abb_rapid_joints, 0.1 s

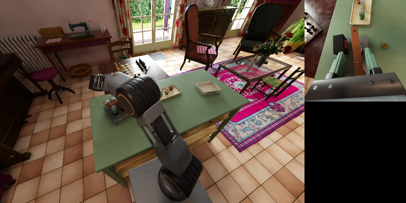R joints -24 32 84 -51 78 -65, 573 75 194, 24 -73 -64, -95 -31 0, 44. Torso joints 424. Base. Camera 14 135 652, 63 -27 -72, -39 -92 0
MoveAbsJ [-24.3,32.2,84.4,-51.2,77.7,-65.3], vmax, fine, tool0;
g_MoveTo 44.2;
Set_torso [423.6];
Set_base [0.0,0.0,0.0];

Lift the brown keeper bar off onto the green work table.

MoveAbsJ [-24.4,33.4,85.2,-51.3,76.9,-63.4], vmax, fine, tool0;
